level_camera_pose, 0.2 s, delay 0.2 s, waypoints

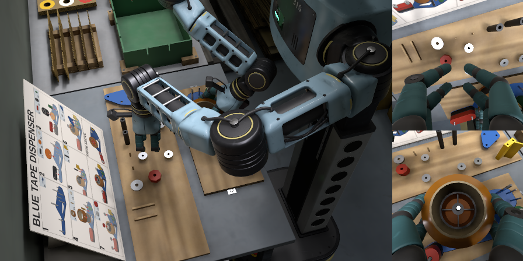R 19 970 798, -61 79 5, 9 0 100, 96, tips 18 -56 132, 19 57 132, -19 55 133, -19 -54 133. L -127 932 679, 0 100 0, 0 0 100, 19, tips 19 17 131, 19 -18 131, -19 -18 131, -19 17 131. Base. Camera 1063, -1 79 61, 100 1 0
R505743450439579505509500600096t500500500i500500500m500500500r500500500 L468733420500600500500500600019t500500500i500500500m500500500r500500500 B500500500

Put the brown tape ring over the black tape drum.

R505750450439579505509500600081t500529502i501454498m501457498r501540498 B500499500
